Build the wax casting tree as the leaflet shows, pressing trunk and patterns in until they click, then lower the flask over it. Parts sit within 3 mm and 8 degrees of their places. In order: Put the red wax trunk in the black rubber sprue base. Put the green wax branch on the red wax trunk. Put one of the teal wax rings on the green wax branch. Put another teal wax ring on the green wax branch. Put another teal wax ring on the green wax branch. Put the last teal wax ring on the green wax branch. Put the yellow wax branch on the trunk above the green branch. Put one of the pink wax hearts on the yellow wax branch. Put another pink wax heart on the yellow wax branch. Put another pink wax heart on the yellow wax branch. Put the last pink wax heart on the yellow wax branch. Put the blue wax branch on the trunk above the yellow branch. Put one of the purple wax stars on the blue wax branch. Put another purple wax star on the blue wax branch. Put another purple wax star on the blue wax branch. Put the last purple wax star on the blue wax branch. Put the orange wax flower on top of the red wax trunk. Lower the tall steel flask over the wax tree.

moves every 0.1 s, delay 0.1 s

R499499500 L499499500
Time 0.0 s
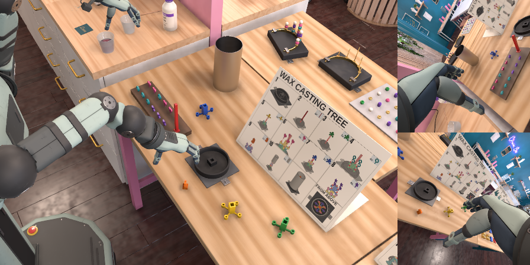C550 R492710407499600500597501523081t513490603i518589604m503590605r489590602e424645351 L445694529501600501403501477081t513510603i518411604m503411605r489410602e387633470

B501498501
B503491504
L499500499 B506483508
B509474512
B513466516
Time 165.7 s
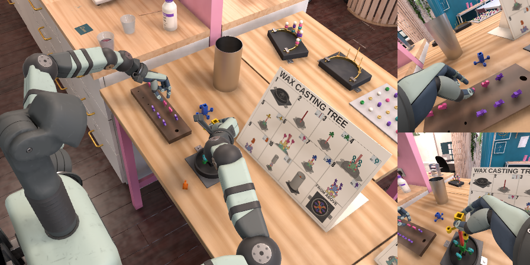C550 R519722448457562566584500555005t513527604i513552605m506538552r491536547e537699337 L477756512528590466420502441006t512474604i513447605m505463562r492467555e396688466

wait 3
R500499498
hold
R500499498
hold
hold
R499502498
R498504498500501500500
R498505499
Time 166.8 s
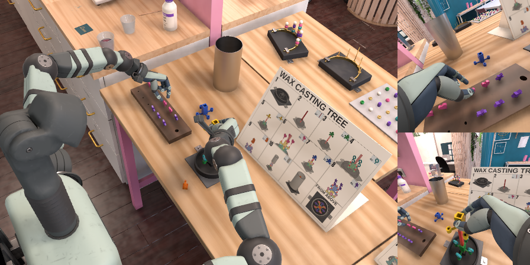C550 R519722448457562566584500555005t513527604i513552605m506538552r491536547e538700337 L477756512528590466420502441006t512474604i513447605m505463562r492467555e396688466

R497504499499501501500
R498502499
R499500499
hold
hold
hold
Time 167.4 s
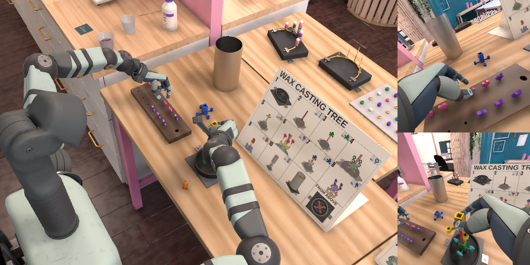C550 R518724448458562566584501553005t513527604i513552605m506538552r491536547e537700338 L477756512528590466420502441006t512474604i513447605m505463562r492467555e396688466

R499503498501500499500
R499507498
R500509498
R500508499
R500505499
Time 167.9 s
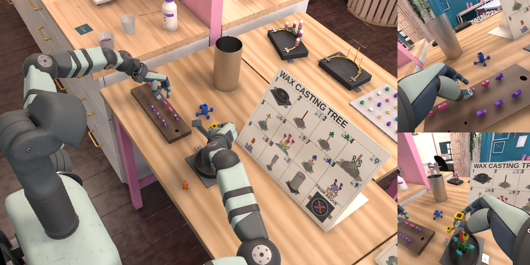C550 R518727448458562566584500553005t513527604i513552605m506538552r491536547e538702337 L477756512528590466420502441006t512474604i513447605m505463562r492467555e396688466

hold
hold
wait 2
R500508498e500510500
R500517498
R500527499
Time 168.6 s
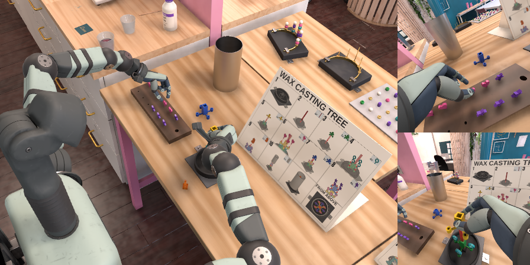C550 R518730448458562566584500554005t513527604i513552605m506538552r491536547e538704337 L477756512528590466420502441006t512474604i513447605m505463562r492467555e396688466

R499533499
R499530498
R500522498
R500516498
R500512498t501508498i501492498
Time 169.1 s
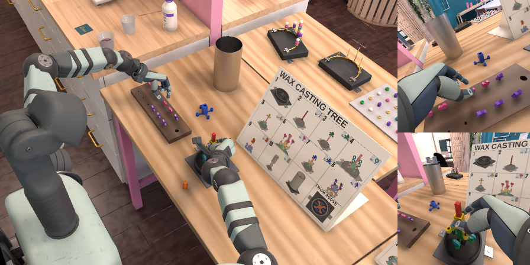C550 R518745448458562566584500554005t513527604i513552605m506538552r491536547e538713336 L477756512528590466420502441006t512474604i513447605m505463562r492467555e396688466

Rt500503499i500497499
R500501499t500499500i500501500
hold
Rt500499500i500501500
Rt500499500
Rt500497500i500503500
Rt500494500i500505500m500499502r500499502
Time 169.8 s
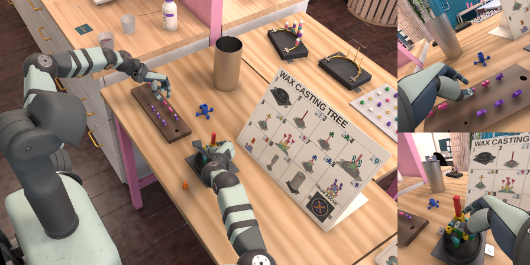C550 R518748448458562566584500554008t513525604i513554605m506538552r491536547e538714336 L477756512528590466420502441006t512474604i513447605m505463562r492467555e396688466

Rm500498506r500498505
R499499498m500499507r500498505
Rm500499506r500499505
Rm500500504r500500504
hold
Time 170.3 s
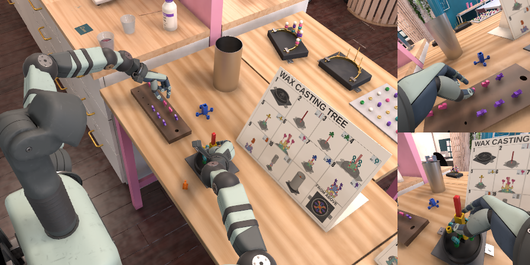C550 R518748448458562566584500554015t513520604i513559605m506536559r491534552e538714336 L477756512528590466420502441006t512474604i513447605m505463562r492467555e396688466

hold
R503494494m500501501
R506488490e504498492
R509484485
R512485483
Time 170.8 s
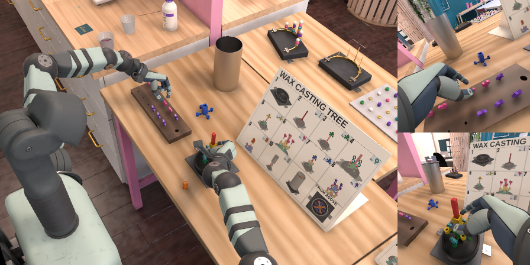C550 R519746447458562566584500553016t513519604i513559605m506536562r491534555e539714334 L477756512528590466420502441006t512474604i513447605m505463562r492467555e396688466

R517493484503496498500
R522503487506491496500
R529511487508488495500
R534515486509486495500
R536516486510485494500
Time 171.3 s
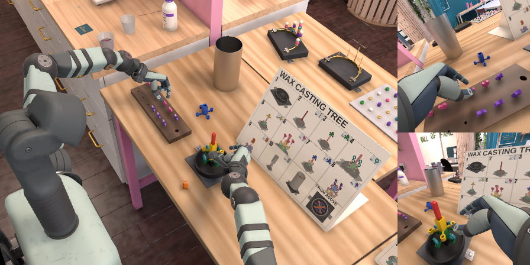C550 R530744439454559566578492562016t513519604i513559605m506537562r491534555e543715321 L477756512528590466420502441006t512474604i513447605m505463562r492467555e396688466

R535516486511486494500e499519488 L499500499
R535516487511486494500e497518495 L499505499501501500500
R532515487509487494500 L500511499501502501500
R524511490507490495500 L500513499500502501500
R515507493505493497500 L499512499
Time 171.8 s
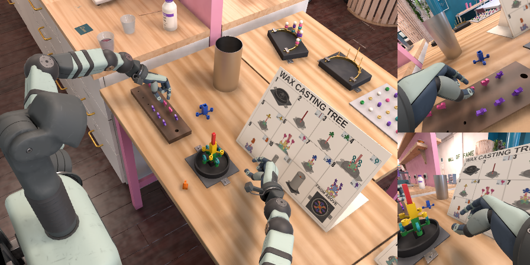C550 R547752433444554563560473576016t513519604i513559605m506537562r491534555e542723315 L477757512527590466419503441006t512474604i513447605m505463562r492467555e397689466

R506503496 L498506498
L499501498
hold
Lt500498500i500502500
Lt500495500i501505500
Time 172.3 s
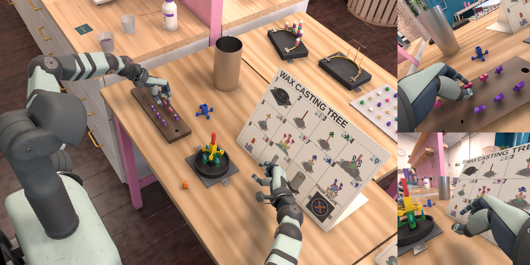C550 R553755430441552561552467579016t513519604i513559605m506537562r491534555e542724317 L477762512526590465418502443006t512474604i513447605m505463562r492467555e398691467

L499499499t500495500i501505500
Lt500495500i501506500
Lt500495500i500505500
Lt500495500i500506500
Lt500497498
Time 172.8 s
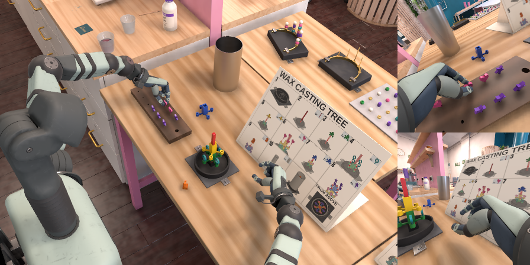C550 R553755431441552561552467579016t513519604i513559605m506537562r491534555e542724317 L477762512526590465418502443000t513468605i514453606m505463562r492467555e399691467

Lt501493497i502508496m500500497r500500498
L500498498
L500492498t501489497i501508497r500500497
L501484497m500500497
L509474490r500500498
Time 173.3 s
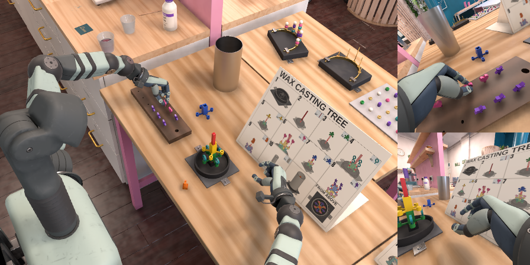C550 R553755431441552561552467579016t513519604i513559605m506537562r491534555e542724317 L477761512526590465418502442000t512468604i514454605m505463560r492467553e398690467

R500499498 L517468483
L523468475i502510497m500500497r500500498
L528473468
L530483463
L530491460m500499499r500499499
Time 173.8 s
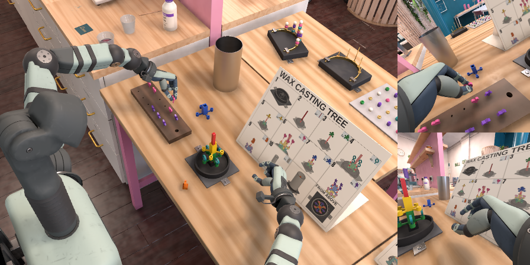C550 R553755430441552561552467579016t513519604i513559605m506537562r491534555e542724317 L487747502526590466418502442000t512467605i514454606m505463555r492467550e399682464

L529495458
L529496457e516493499
L529496458t502491497r500499499
L529496458
L530495458500500499500
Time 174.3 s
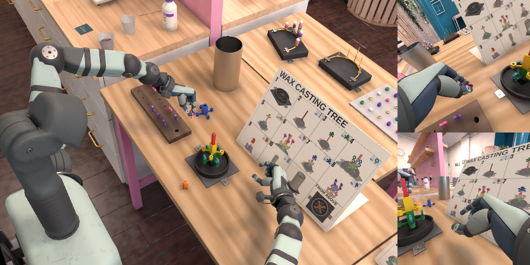C550 R553755431441552561552467579016t513519604i513559605m506537562r491534555e542724317 L503744480526590465418502442000t512467605i514454606m505462554r492465549e406676463

L530493458
L528492461
L524493466
L516498477
L508503488
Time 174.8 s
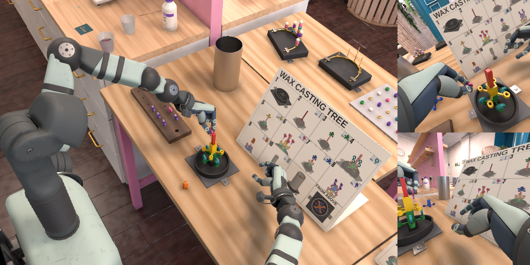C550 R553755430441552561552467579016t513519604i513559605m506537562r491534555e542724317 L517741461527590465418502442000t512467605i514454606m505462554r492465548e420669459

L502504495
hold
hold
hold
hold
L499499499500497500500
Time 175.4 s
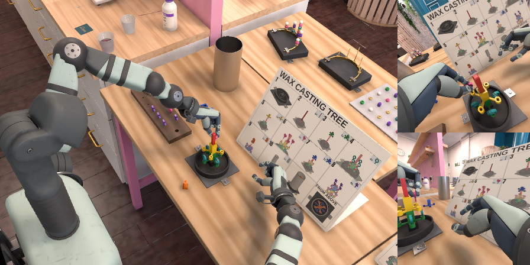C550 R553755430441552561552467579016t513519604i513559605m506537562r491534555e542724317 L520742457527590465418502442000t512467605i514454606m505462554r492465548e423669459

L499500499501495500500
L498500498501493499500
L498500498501492499500t503491497
L498502498501493499500
L498504498
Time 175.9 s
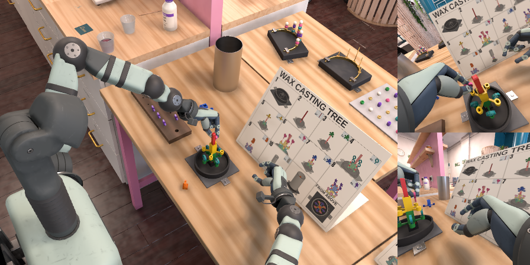C550 R553755430441552561552467579016t513519604i513559605m506537562r491534555e542724317 L520743456530590468423503436000t512467605i514454606m505462554r492465548e424668458

L499506499500498500500
L499506500
hold
L499501499
hold
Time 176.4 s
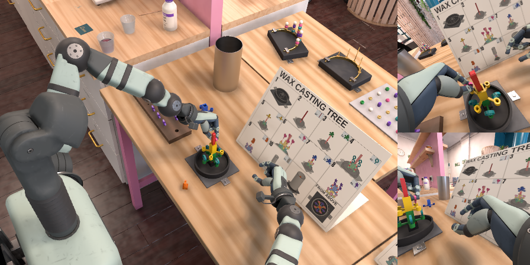C550 R553755430441552561552467579016t513519604i513559605m506537562r491534555e542724317 L520745456532590471427504432000t513467605i514454606m505462554r492465548e425668458

hold
hold
Lt501496499i500505499
Lt499500500i500501500
Lt500501500i500499500
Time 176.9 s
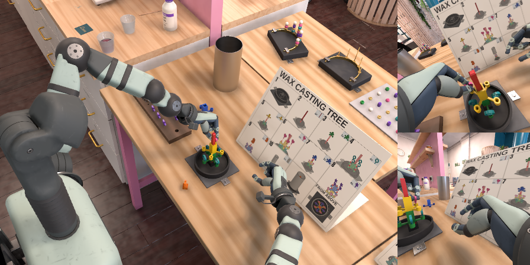C550 R553755430441552561552467579016t513519604i513559605m506537562r491534555e542724317 L520746456532590470427504432000t513468605i514454606m505462554r492465548e425669458

hold
Lt501500499i500498500
Lt501500499i500497500
Lt500504500i499492500
Lt500507499i498486499m500501504r500501503
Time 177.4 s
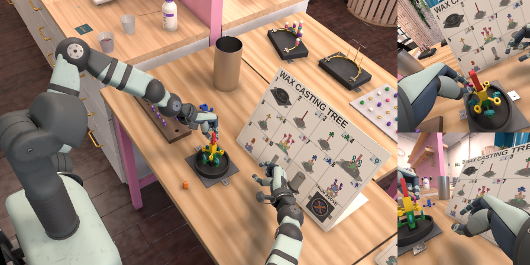C550 R553755430441552561552467579016t513519604i513559605m506537562r491534555e542724317 L520746456532590470427504432000t513470605i514455606m505462554r492465548e425669458

Lt500505500i499492498m500501506r500501505
Lt500501500i499498499m500501504
Li500502500m500500502r500500504
Lm500500502
Li500502500
Lm500500502
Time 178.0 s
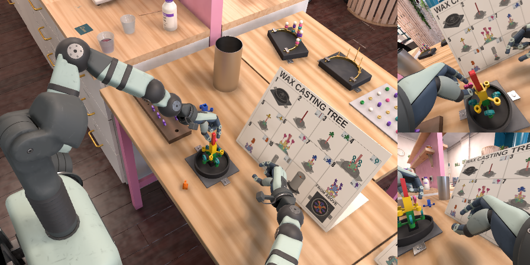C550 R553755430441552561552467579016t513519604i513559605m506537562r491534555e542724317 L520746456532590470427504432007t513474605i513446605m505464560r492466555e425669458

L499497499
L499493499m500500501
L499490499
L499489499
L500491499501501500500
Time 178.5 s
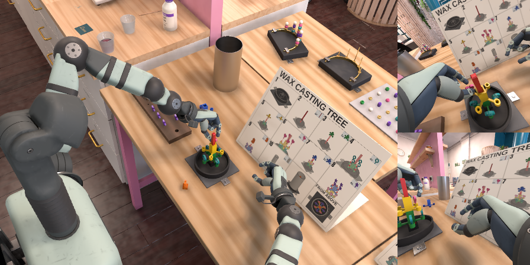C550 R553755430441552561552467579016t513519604i513559605m506537562r491534555e542724317 L520743456532590470427504432006t513474605i513447605m505464562r492466555e424668457

L502495500501504501500
L505496502503507503500
L507496503504510505500
L507496502504510505500
L504497501503508503500
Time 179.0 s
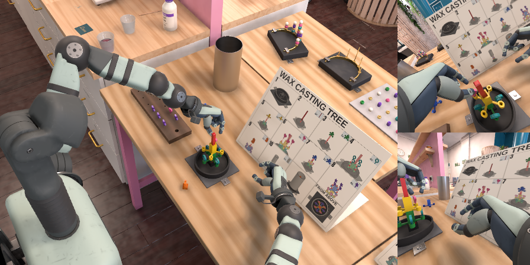C550 R553755430441552561552467579016t513519604i513559605m506537562r491534555e542724317 L522740458524593471419503441006t513474605i513447605m505464562r492466555e426666456

L502498500502505502500
hold
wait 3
L499499500501500500500
hold
hold
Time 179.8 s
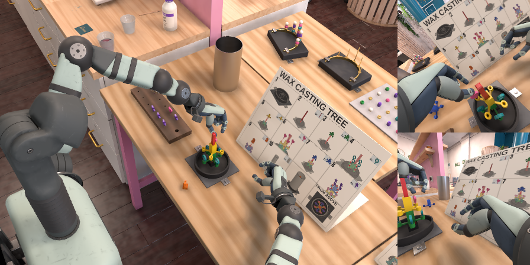C550 R553755430441552561552467579016t513519604i513559605m506537562r491534555e542724317 L523740458520594473416502446006t513474605i513447605m505464562r492466555e428665455

hold
L500500498507500504500
L500500497514500508500e521488485
L500500496515500509500
L501501496513500508500
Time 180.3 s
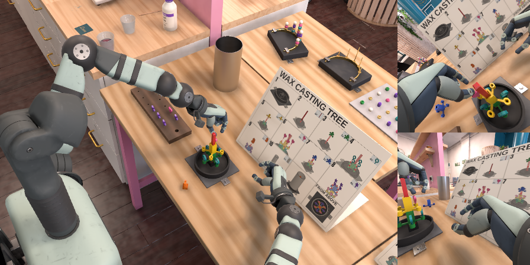C550 R553755430441552561552467579016t513519604i513559605m506537562r491534555e542724317 L523740458513598485416503446006t513474605i513447605m505464562r492466555e432662452

L500501497508500506500
L499501499
L499503500
L498506500
L499509500
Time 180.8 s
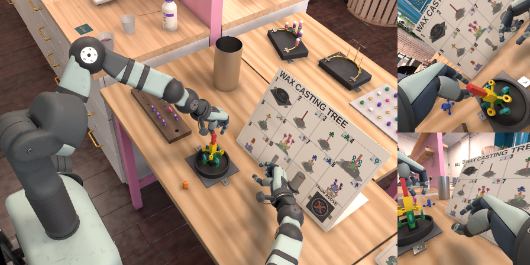C550 R553755430441552561552467579016t513519604i513559605m506537562r491534555e542724317 L523742458506600495416502446006t513474604i513447605m505464562r492466555e438659447

L499513499
L499515498
L498514499t501504501
Lt502507502
Lt502509503
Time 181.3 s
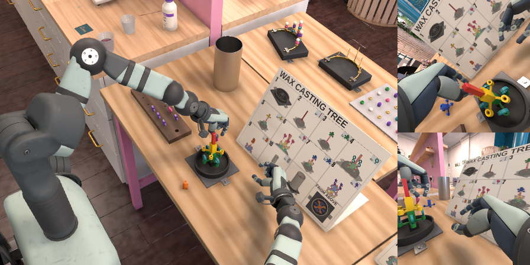C550 R553755430441552561552467579016t513519604i513559605m506537562r491534555e542724317 L523743457507600495416503446000t512468602i513447605m505464562r492466555e439660447

L498506501t502510504
L498500500t502511504
L498495500t501512503
L497493499499500499500t501511502
L497492499494500495500t500506501
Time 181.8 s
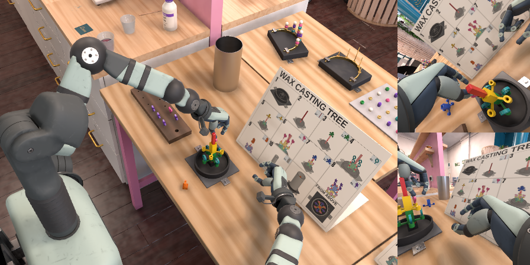C550 R553755430441552561552467579016t513519604i513559605m506537562r491534555e542724317 L523742458506600495416502446010t514478606i513447605m505464562r492466555e438659446

L497494500489500492500t499497499
L497497502487500491500t499494499
L497500502487501492500t499494499
L498500501491501495500
L499500500496500497500
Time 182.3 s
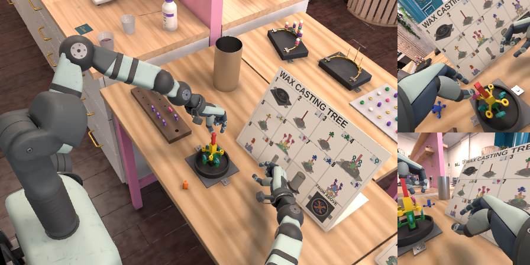C550 R553755430441552561552467579016t513519604i513559605m506537562r491534555e542724317 L523740458518595475416502447007t513475605i513447605m505464562r492466555e429664454

hold
hold
hold
hold
hold
hold
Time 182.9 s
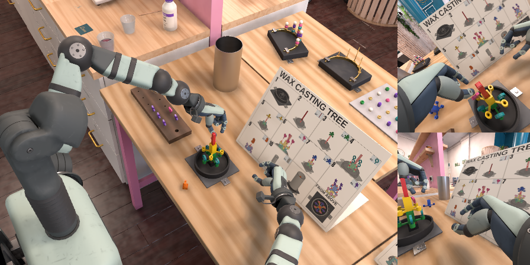C550 R553755430441552561552467579016t513519604i513559605m506537562r491534555e542724317 L523740458520594473416503446007t513474605i513447605m505464562r492466555e428665455

L498500498499498499500
L495501497497495498500
L492501495494491496500
L490502494493489494500
L491505495494490495500
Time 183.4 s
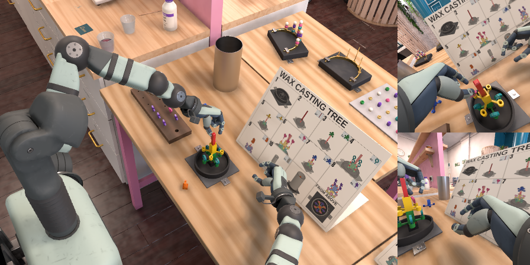C550 R553755430441552561552467579016t513519604i513559605m506537562r491534555e542724317 L521741457527591470421503438006t513474605i513447605m505464562r492466555e425666457

L494507497496493497500
L497510498498497499500
L499511498
L499507499
L499502499500500500500
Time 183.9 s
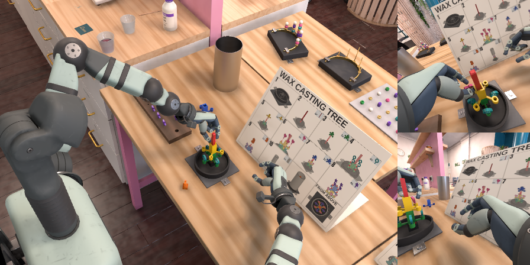C550 R553755430441552561552467579016t513519604i513559605m506537562r491534555e542724317 L519745456533589467427502432006t513474605i513447605m505464562r492466555e423669459

L499500499
Lt500497499i500501500
Lt500494499i500504500
Li500504500
Lt500496500i501505500
Lt500497500i501505500
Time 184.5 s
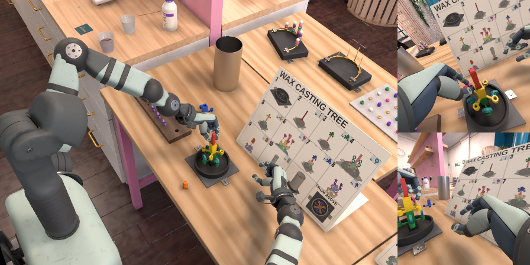C550 R553755430441552561552467579016t513519604i513559605m506537562r491534555e542724317 L519746456533589467427502432000t513470604i513450605m505464562r492466555e423670459

Lt500497500i501505500
Lt500500499i500502500
Lt500496499i500505498m500500499r500500499
Lt501493498i501507497m500500497r500500497
L501499500t501492498i501507497
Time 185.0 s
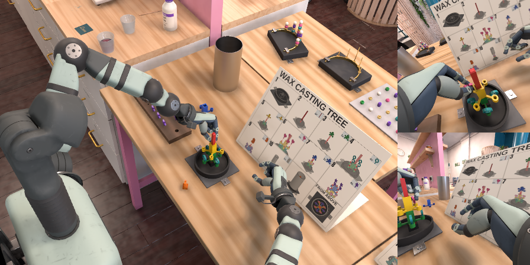C550 R553755430441552561552467579016t513519604i513559605m506537562r491534555e542724317 L519746456533589467427502432000t513469604i514454606m505464562r492466555e423670459

L503499501m500500497r500500498
L502498501m500500497r500500498
L500496500r500500498
Lm500500497r500500498
hold
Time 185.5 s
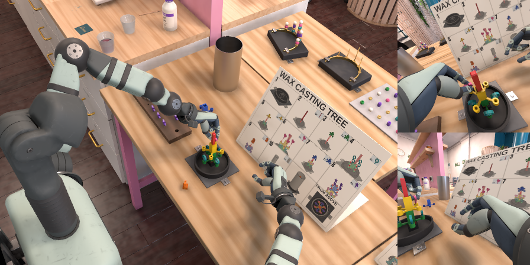C550 R553755430441552561552467579016t513519604i513559605m506537562r491534555e542724317 L520745456533589467427502432000t513467604i514454605m505463557r492466551e424669459

Lr500499498
hold
Lm500499499
hold
hold
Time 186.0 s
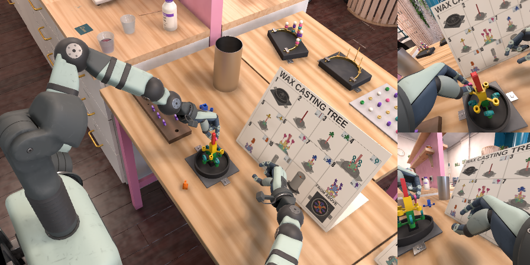C550 R553755430441552561552467579016t513519604i513559605m506537562r491534555e542724317 L520745456533589467427502432000t513467604i514454605m505463555r492465548e424669459

L499496499
L499493499
L500491499
L500492499
hold
L499497499
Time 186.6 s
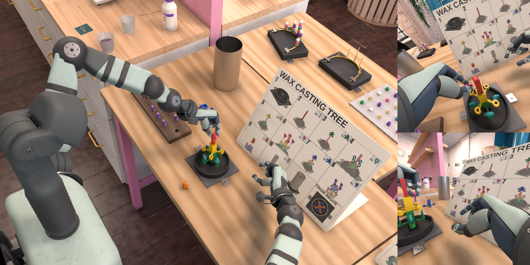C550 R553755430441552561552467579016t513519604i513559605m506537562r491534555e542724317 L520742456533589467427502432000t513467604i514454605m505462554r492465548e423668458

hold
hold
hold
L499501499498502500500
L499502500496503500500
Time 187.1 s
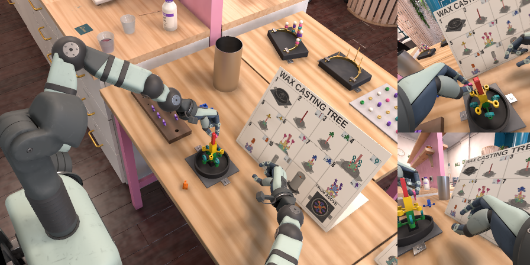C550 R553755430441552561552467579016t513519604i513559605m506537562r491534555e542724317 L520741456533589467426502432000t513467604i514454605m505462554r492465548e423668458

L499503501495503500500
L499505501496503500500
L499507500
L499507499499501500500
L500504498
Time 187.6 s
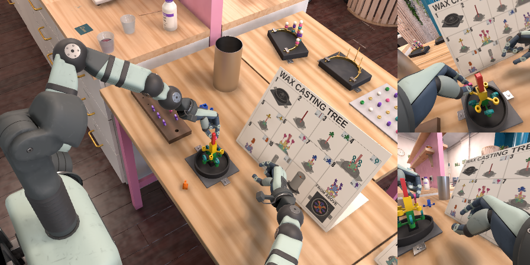C550 R553755430441552561552467579016t513519604i513559605m506537562r491534555e542724317 L520745457531586460423497436000t513467604i514454605m505462554r492465548e422671460

hold
L499500499
hold
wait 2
Lt500497499i501503499
Lt499500500i500501500
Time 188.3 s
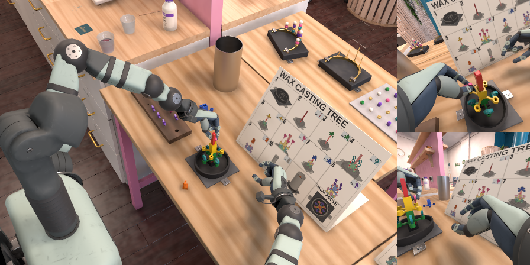C550 R553755430441552561552467579016t513519604i513559605m506537562r491534555e542724317 L520745457530586459423497436000t513467604i514454605m505462554r492465548e422672460

Lt500501500i500499500
hold
Lt501501500i500499500
Lt500501500
Lt500504500i499496500
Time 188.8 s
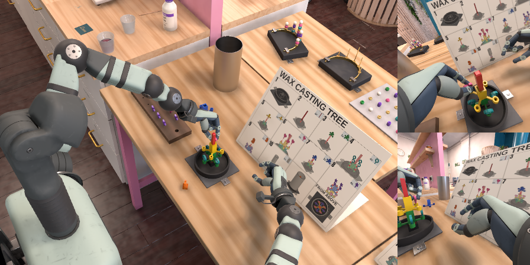C550 R553755430441552561552467579016t513519604i513559605m506537562r491534555e542724317 L520745457530586459423497436000t513469604i514452606m505462554r492465548e422672460

hold
Lm500500502r500501503
Lt500502500i500498500m500499503r500501504
Lm500501505r500501505
Lm500500503r500501504
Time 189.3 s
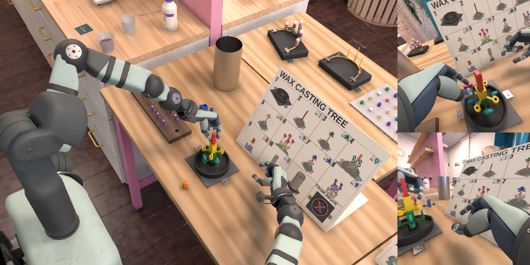C550 R553755430441552561552467579016t513519604i513559605m506537562r491534555e542724317 L520745457530586459423497436006t513473604i513448606m505462557r492466552e422672460

L499497499m500500502
L499494499m500500502
L500491499
L500489499e498499500
L500490499502501500500m500500501r500500501
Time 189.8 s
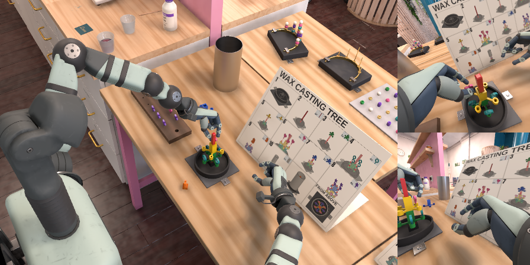C550 R553755430441552561552467579016t513519604i513559605m506537562r491534555e542724317 L520743457530586459423497436006t513474604i513448606m505463561r492467555e422671460

L501494500504502501500m500500501
L504496500506504503500
L507496501510507504500m500501501
L507496501511508504500
L504497501508506503500
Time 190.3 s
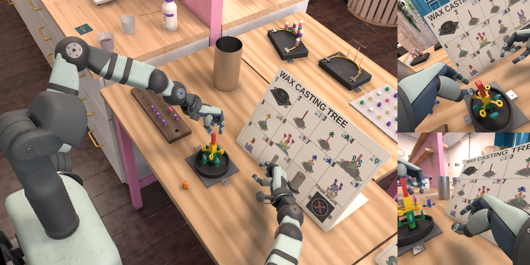C550 R553755430441552561552467579016t513519604i513559605m506537562r491534555e542724317 L522740457524592468418501443006t513474604i513448605m506463562r492467556e425668458

L502497501504503502500
L500498500502501501500
hold
hold
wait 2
L500500498506500504500
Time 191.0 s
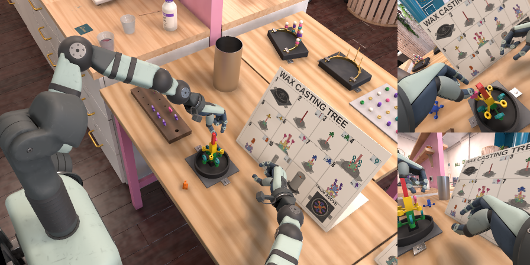C550 R553755430441552561552467579016t513519604i513559605m506537562r491534555e542724317 L523740458520594472416502446005t513474604i513448605m506464562r492467556e428666456

L500501498513500508500
L501500497515500510500
L501500496513500509500
L500501497508500505500
L499502499
